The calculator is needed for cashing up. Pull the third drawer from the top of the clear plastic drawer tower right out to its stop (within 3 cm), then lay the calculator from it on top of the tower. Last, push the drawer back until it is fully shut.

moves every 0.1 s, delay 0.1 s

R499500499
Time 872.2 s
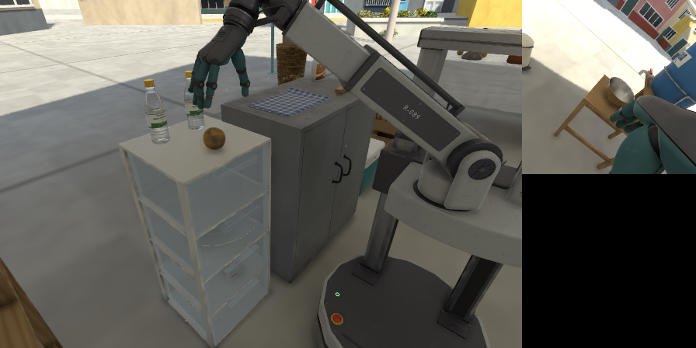C532 R481545403500600500434500425093t515490622i521603619m504605623r487605619l472601598e517508424

R499502499
R499506499e500506500
R500512499e500512500
R500518499e500518499
R499523499e500522500
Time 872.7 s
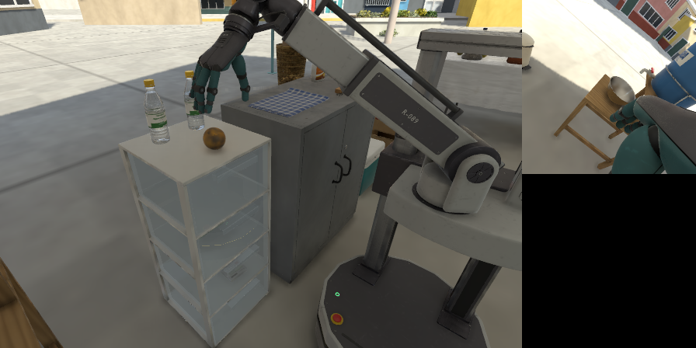C532 R481551403500600500434500425093t515490622i521603619m504605623r487605619l472601598e518513424

R499522498e500522499
R499520498e500520499
R500522499e500522499
R500523499e501523500
R499522499e500522500
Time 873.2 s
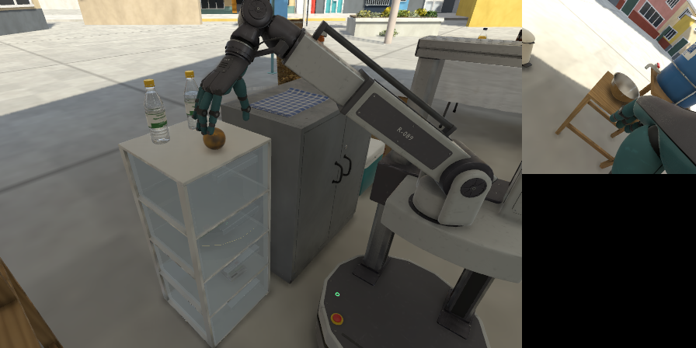C532 R481562403500600500434500425093t515490622i521603619m504605623r487605619l472601598e518525424

R499523499e500522500
R500519499e500520500
R500519499e501519499
R499522499e500522500
R499524499e500524500
